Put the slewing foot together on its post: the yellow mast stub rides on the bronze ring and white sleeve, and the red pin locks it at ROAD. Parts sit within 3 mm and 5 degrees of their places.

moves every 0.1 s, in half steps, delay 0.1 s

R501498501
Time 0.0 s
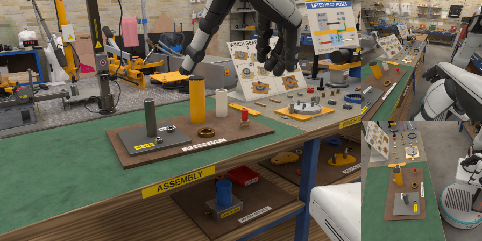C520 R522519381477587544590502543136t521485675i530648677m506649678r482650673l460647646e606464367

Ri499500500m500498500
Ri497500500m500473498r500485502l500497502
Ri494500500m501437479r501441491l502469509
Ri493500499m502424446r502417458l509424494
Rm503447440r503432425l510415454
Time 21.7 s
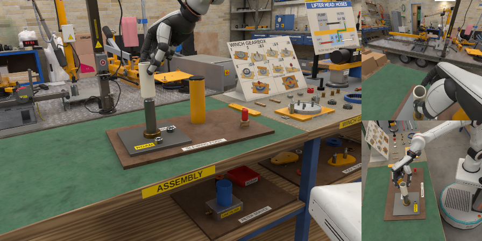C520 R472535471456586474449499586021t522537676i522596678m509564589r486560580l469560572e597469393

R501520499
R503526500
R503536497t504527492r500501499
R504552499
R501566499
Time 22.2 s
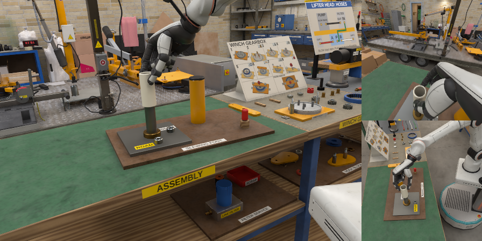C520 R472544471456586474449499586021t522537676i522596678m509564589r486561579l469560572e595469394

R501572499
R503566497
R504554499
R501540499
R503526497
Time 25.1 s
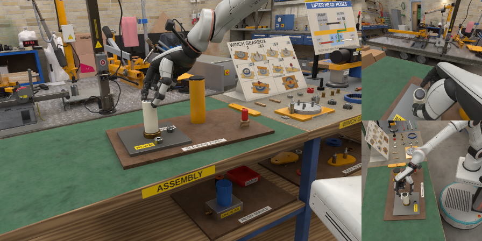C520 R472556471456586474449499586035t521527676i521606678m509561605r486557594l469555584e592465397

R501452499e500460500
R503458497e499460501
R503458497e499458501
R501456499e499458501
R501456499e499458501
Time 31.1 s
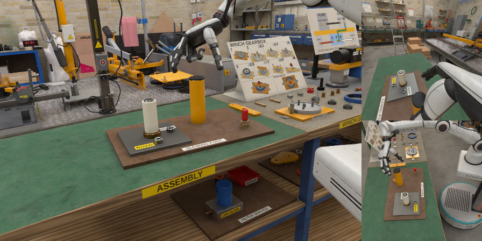C520 R511541508491586450401499516136t521484675i533649677m509649678r486557594l469555584e590486444

R503544497t500516501i500488501m500488500
R502556496t500511500i500488500m500489500
R503556497t500509499i500490499m500488500
R503546497500500500500t500511500i500489500m500488500
R501532499t500513500i500488500m500488500
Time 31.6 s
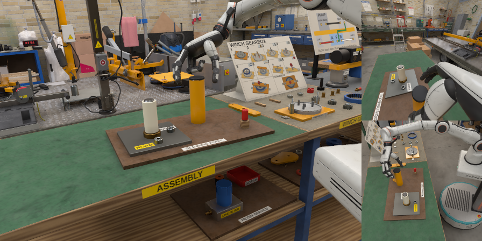C520 R511553508492586449401500516107t521504677i533632678m508633678r486557594l469555584e589488445

R501520499t500512500i500487500m501488500
R503508497t500510500i500489500m501488500
Rt500509500i500488500m500488500
Rt500509500i500488500m500488500
Rt500509500i500488500m500488500
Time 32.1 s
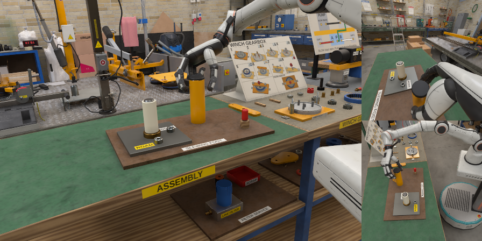C520 R511559508492586449401500516066t521523677i533611678m509610678r486557594l469555584e589489446

Rt500509500i500488500m500488500
Rt500509500i500494500m500495500
Rt500499500i500499500m500499500
Rt501509498i500495499m500495498r500500498l501501498
Rt502520495i499489497m499489496r500500496l501501496
Rt502527493i498486496m499485495r500500496
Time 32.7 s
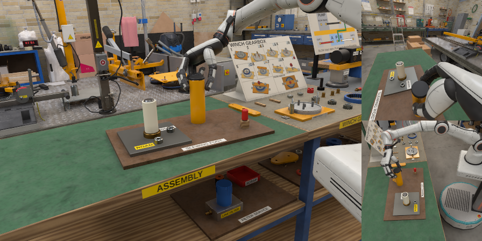C520 R511559508492586449401500516051t521530677i534602678m509602679r486557593l470555584e589489446

Rr500500496l501501496
Rt503528493i498484496m500484495r500500496l501501497
Ri499484497r500501496l501501497
Rr500501496l500501497
R503494500
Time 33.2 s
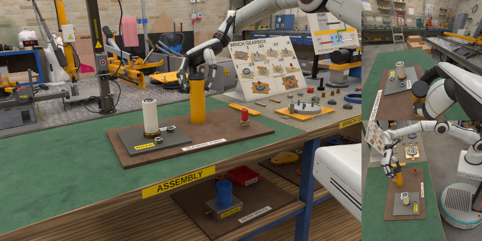C520 R511559508492586449401500516048t521532676i534600678m509601678r486557587l470557578e589489446

R503484497500502500500r499501496l500501497
R502468496500506500500
R494448494500518500500r500501497l500501497
R486434488501526501500r500502498
R479428484501532501500
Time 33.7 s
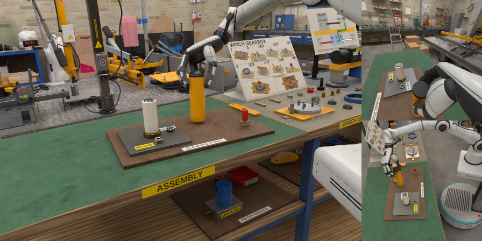C520 R509553508487586450403500525047t520531676i534599678m509601678r486559581l469559573e591479441

R472432482500536500500
R469440480500536500500r499502499
R468446475501536501500
R468448475503536500500
R468450475503536500500
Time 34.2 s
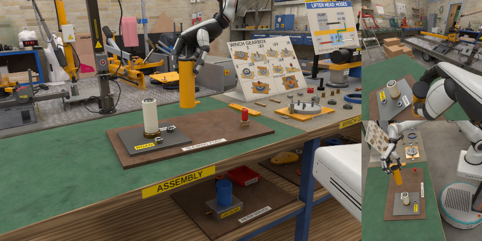C520 R501540503472585455415500552047t520531676i534599678m509601678r485561580l469559572e593463428

R471454475501536499500
R474458475501536499500t505528493
R474460475503536500500
R474462475503536500500
R474464475501536499500
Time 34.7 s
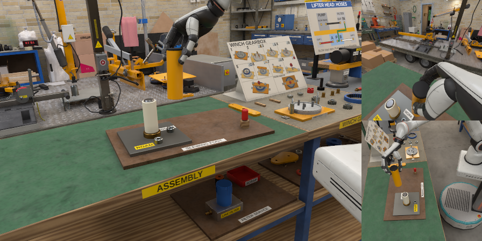C520 R492530498459585468438500578047t520531676i534599678m509600678r485561580l469559572e595451411

R475468474501536499500
R478470477501534499500
R482472478501530499500
R485474481503528500500
R485476481503526500500
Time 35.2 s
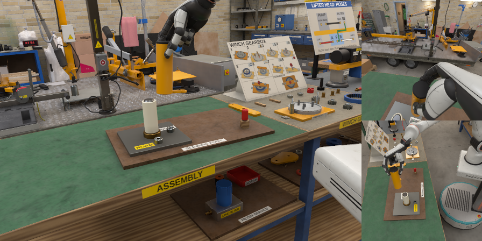C520 R484524492450585484470500595047t521531676i534599678m509600678r485561580l469559572e597445397

R486480483501526499500
R486480483501526499500
R488480481501526499500
R488480481501530499500
R486480480501532499500t505529493i497485496
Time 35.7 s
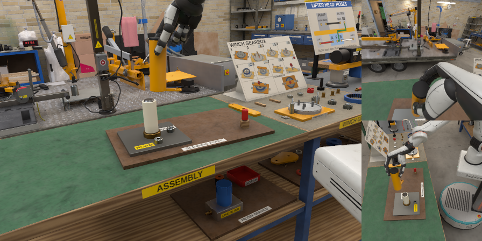C520 R479521487447585497495500600047t521531676i534599678m509600678r485561580l469559572e596443391

R485480478501536499500
R486482477501538499500
R488486479501536499500
R489488480501536499500
R491488479500536500500
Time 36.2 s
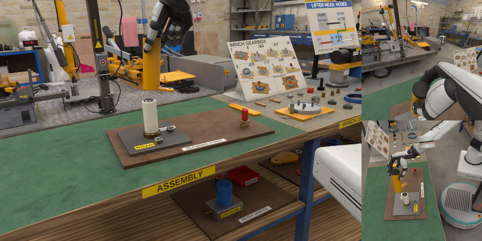C520 R475519483449585515528500596047t522531677i533599678m509600678r485561580l469559572e589445389

R492490477499536499500
R493490479500536497500
R493494479501536499500
R495496477501536499500
R498498477500538500500
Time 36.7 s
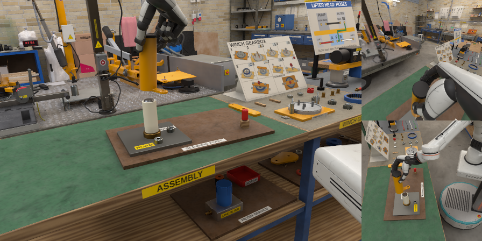C520 R473519478457585531559501581047t522531677i533599678m509600678r485561580l469559572e577451389

R498498477500538500500
R498500477500536497500
R496500476500534497500
R496500476500530500500
R496500479500524500500
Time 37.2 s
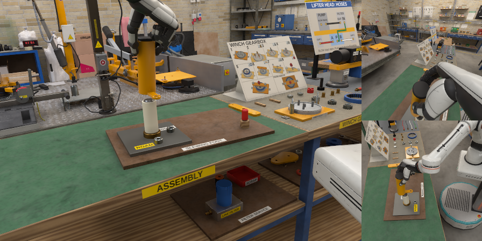C520 R472520472470586542583501556047t522531677i533599678m509600678r485561580l469559572e563461390

R498498483500518500500t502529493m500486496
R499496487500510500500
R502492493500506500500
hold
hold
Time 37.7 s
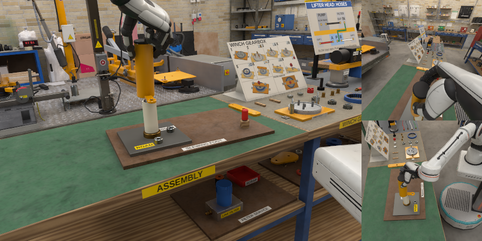C520 R471521469476586546589501546047t521531677i533599678m509600678r485561580l469559572e558466390

hold
hold
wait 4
R504492499499498499500
R506492500496498496500
R504492502492498494500
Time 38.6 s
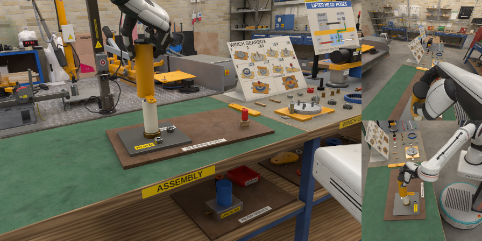C520 R471521470477587544589500546047t521531677i533599678m509600678r485561580l469559572e558467391

R501492501490498493500
R501492501492498494500
R503494500496498496500
hold
hold
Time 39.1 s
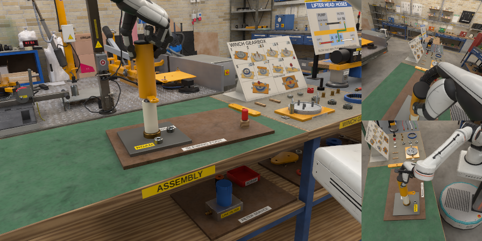C520 R471522470481590538588498548047t521531677i533599678m509600678r485561580l469559572e555470393

R504490496
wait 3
R504492496
R507494493
R507494490
R506496492
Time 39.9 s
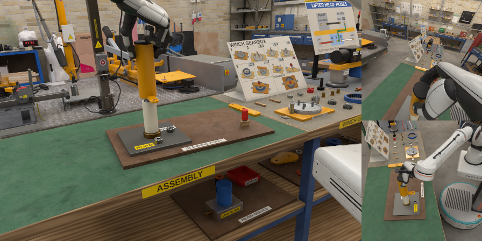C520 R471522470481590538588499548047t521531677i533599678m509600678r485561580l469559572e556469392

R504498493
R506500494
R504500496
R504500496
R504502496
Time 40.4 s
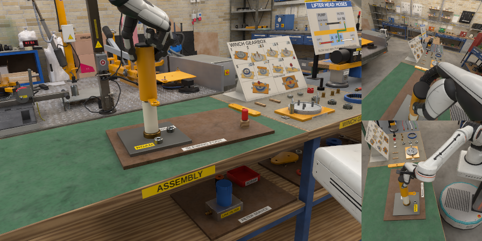C520 R472524469481590539588498548047t521531677i533599678m509600678r485561580l469559572e556469392

R504502496
R504502496
R504502496
R503500497t505529493
hold
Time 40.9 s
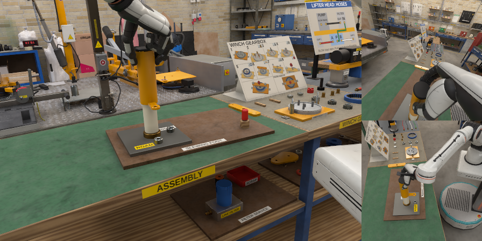C520 R472527469481590538588498548047t521531677i533599678m509600678r485561580l469559572e556469392

hold
hold
R503506503497500500500
R500522506493500498500
R500544506
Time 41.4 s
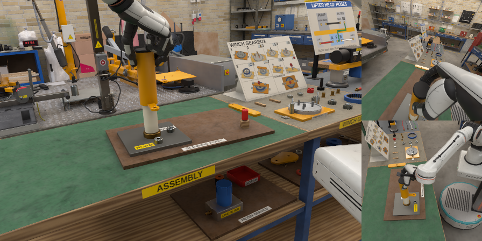C520 R471529470481591537588499548047t522531677i533599678m509600678r485561580l469559572e554471393

R501556501497502500500
R504560499
R504556496
R504544496
R504532496
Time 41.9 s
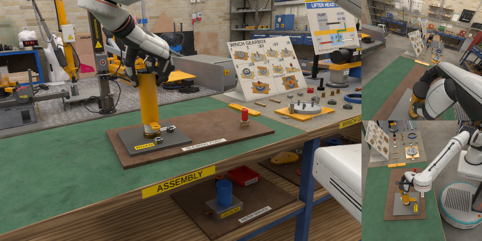C520 R471547470482592535588499547047t522531677i533599678m509600678r485561580l469559572e552475395

R503516497t502529493i498486497m500486495
R504508496
R504498496
hold
hold
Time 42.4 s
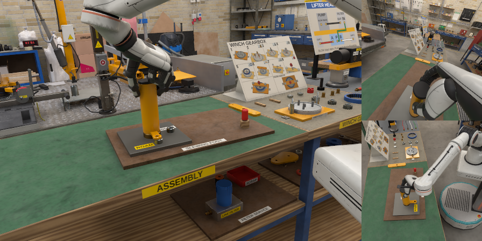C520 R471551470482592536588499547047t522531677i533599678m509600678r485561580l469559572e552475395

R504496499499496499500
R506494497499492499500
R506494497500494500500
hold
hold
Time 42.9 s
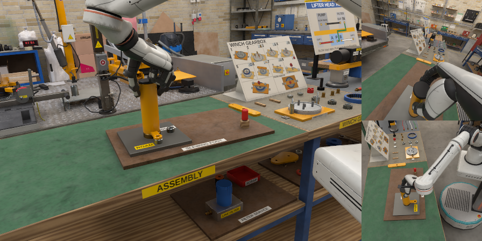C520 R471551470481592535586499550047t522530677i533599678m509600678r485561580l469559572e553473394

R503498500t501522495i499489497m500490496
Rt500508499i500496499m500496499
Rt500499500i500501500m500501500
Ri500502500m500502500
Rt500499500i499502500m500502500
Rt500499500i500503500m500503500
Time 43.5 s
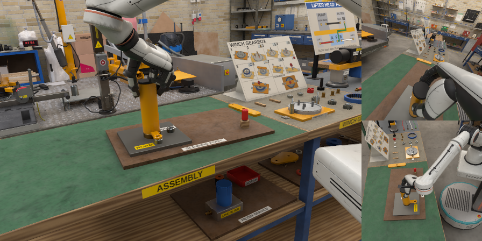C520 R471551470481592535586499550053t522527677i533601678m509601678r485561580l469559572e553473394

Rt500496499i500506500m500506500r500499502l500499502
Rt499493499i500509500m500508500r500500505
Rt499495500r500497508l501497507
R501494499t500499500i500503500r500499504l501499504
R503482497r501496506l502497505
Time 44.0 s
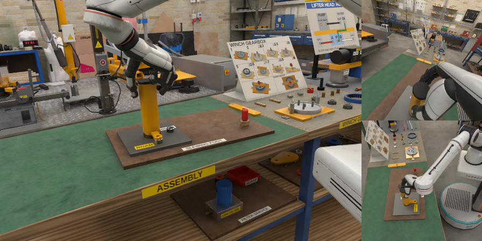C520 R471551470481592535586499550068t521521676i533610678m509610678r486559587l469557578e553473394

R504466499t500502500r501497505l501498504
R508442500l501498504
R514426500t500503500i500497500m500497500r499501504l500501504
R527426502501500501500t500508500i500492500m500491500
R541442505t500512500i500488500m500487500
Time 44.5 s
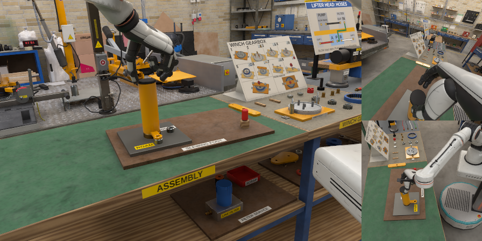C520 R474536471480592535586499551059t522525676i533606678m509606678r486557594l470555584e558467393

R556468507503500500500t500511500i500489500m500494500
R568488510504500502500t500503500i500495500m500494500
R576510513t500502500i500498500
R585524516501500501500t500498500m500499500
R589536517501500501500t500506499i500496499m500497498r500500498l501500499
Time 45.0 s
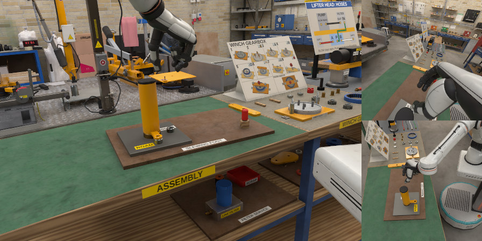C520 R492535474478590537586500551040t522534677i533596678m509596678r485557594l470556585e573454391

R593542519504502502500t500501500i500499500m500500499r501500500l501500500
R593546519t500503500i500499500m500498500r500500499
R593548519501500501500t500508498i500496499m500496499r500500497l500501497
R592550520501500501500t500501500i500501500m500501500r500500501l500500501
R590550522503502500500m500502501r500500501l500500501
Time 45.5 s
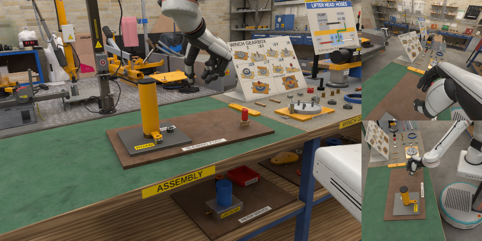C520 R517549480476589539586501552030t522541675i533592677m509593677r486557592l470556583e587446390

R590548522503502500500
R593548522503500500500
R590544519504500502500
R589546515
R575538509
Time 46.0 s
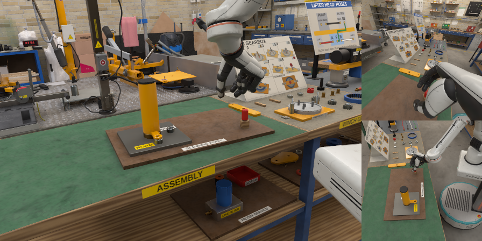C520 R541562486474587541585501552036t522538676i533595678m509596678r486557594l470556584e595443390

R561530506
R542522504503502500500
R527514499
R513506499
R507500499
